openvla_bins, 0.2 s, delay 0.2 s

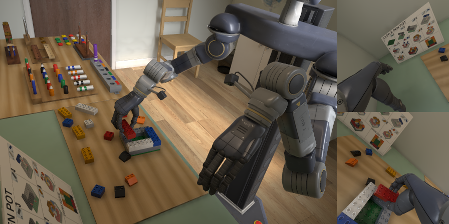R -160 56 1015, -12 83 55, -84 20 -50, 26, tips 15 25 124, 24 66 126, 6 66 125, -10 42 57, -22 42 51. L 117 132 607, -12 82 55, 74 -30 60, 96, tips 15 12 123, 21 -106 124, 4 -106 125, -13 -107 122, -28 -104 102. Base. Camera 718, 12 -82 -55

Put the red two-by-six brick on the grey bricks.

128 128 128 128 128 128 29 128 128 128 128 128 128 128 128 128 128 128 128 128 128 128 128 128 128 128 128 128 255 128 128 128 128 128 128 128 128 128 128 128 128 128 128 128 128 128 128
